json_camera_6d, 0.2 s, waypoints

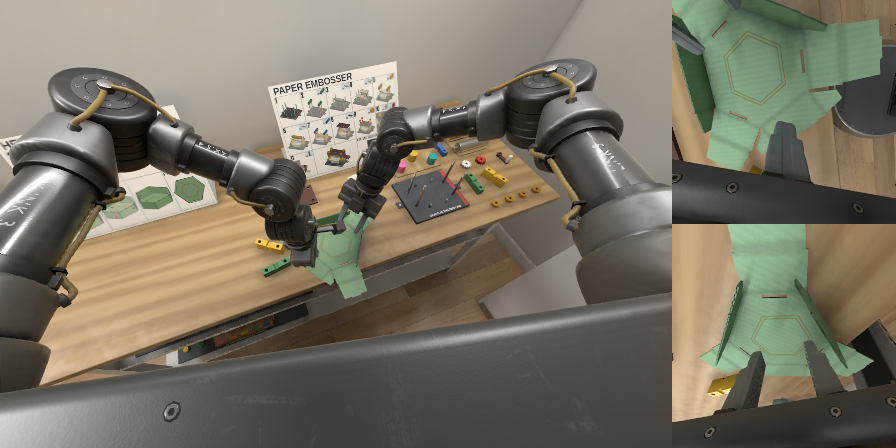R 37 0 715, -31 69 65, 84 52 -15, 44. L -57 76 667, 14 38 91, -4 93 -38, 0. Base. Camera 680, 0 -53 -85
{"right": {"position": [0.037, 0.000, 0.715], "rotation": [0.442, -0.504, 0.742, 0.841, 0.521, -0.147], "gripper": 0.044}, "left": {"position": [-0.057, 0.076, 0.667], "rotation": [0.989, -0.012, -0.145, -0.044, 0.925, -0.377], "gripper": 0.000}, "base": [0.000, 0.000, 0.000]}

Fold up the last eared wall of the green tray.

{"right": {"position": [0.026, 0.001, 0.717], "rotation": [0.498, -0.414, 0.762, 0.808, 0.540, -0.235], "gripper": 0.044}, "left": {"position": [-0.071, 0.090, 0.661], "rotation": [0.941, 0.261, -0.214, -0.328, 0.855, -0.402], "gripper": 0.000}, "base": [0.000, 0.000, 0.000]}
